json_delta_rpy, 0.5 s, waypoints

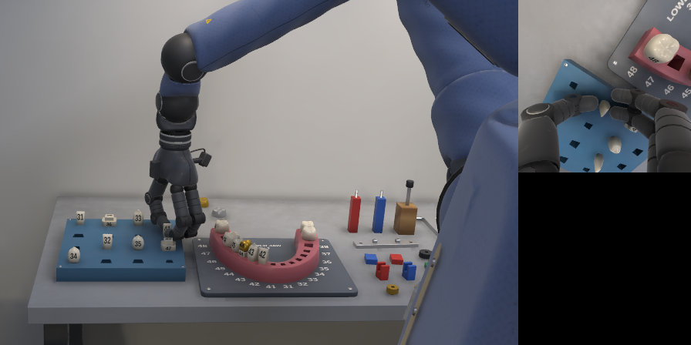R 669 -574 831, 2 -1 -100, -83 56 -2, 18, tips 0 -21 159, 15 19 160, -15 19 160. Base. Camera 94 777 1420, 27 -92 -30, -95 -31 7

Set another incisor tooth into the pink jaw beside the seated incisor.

{"arm": {"position": {"x": 0.0, "y": -0.1, "z": 0.0}, "grip": 0.04, "thumb": {"thumb_x": 0.0, "thumb_y": 6.6, "thumb_z": 0.0}, "index": {"index_x": 0.0, "index_y": -6.6, "index_z": 0.0}, "middle": {"middle_x": 0.0, "middle_y": -6.3, "middle_z": 0.0}}}
